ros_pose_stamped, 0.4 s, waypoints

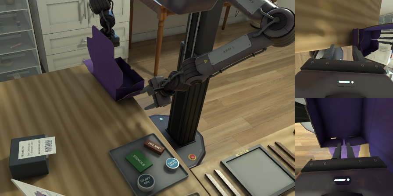R 338 -130 872, 3 0 -100, 100 8 3, 16. L 318 233 884, 28 -59 -76, -7 -80 60, 60. Base. Camera 788 1008 1623, -41 -66 -63, -88 48 7
right_pose: {position: {x: 0.3381, y: -0.1296, z: 0.8721}, orientation: {x: 0.678, y: 0.735, z: 0.009, w: 0.011}}
right_gripper: {position: 0.0164}
left_pose: {position: {x: 0.3182, y: 0.2335, z: 0.8836}, orientation: {x: 0.938, y: 0.012, z: 0.144, w: 0.316}}
left_gripper: {position: 0.0597}
base: {forward: 0.0000, left: 0.0000, turn_left: 0.000}

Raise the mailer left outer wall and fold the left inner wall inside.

right_pose: {position: {x: 0.3385, y: -0.1303, z: 0.8641}, orientation: {x: 0.678, y: 0.735, z: 0.010, w: 0.012}}
right_gripper: {position: 0.0170}
left_pose: {position: {x: 0.3348, y: 0.2010, z: 0.9026}, orientation: {x: 0.939, y: -0.002, z: 0.154, w: 0.308}}
